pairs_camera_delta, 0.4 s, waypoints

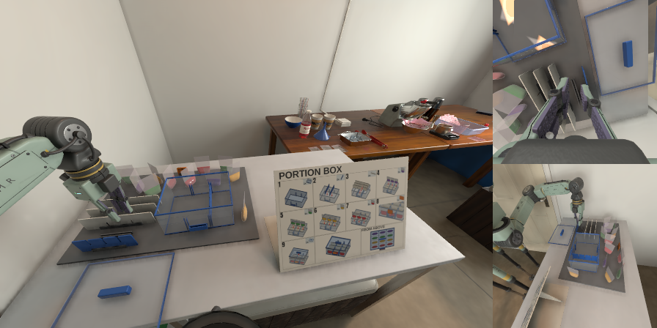R -368 137 472, 0 80 60, -16 59 -79, 20. Base. Camera 543, 0 -80 -60

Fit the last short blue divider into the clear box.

position x=-58 y=+36 z=-12 rotation rx=-0.4 ry=-12.6 rz=-9.2 | base forward=+0 left=+0 turn_left=+0.0
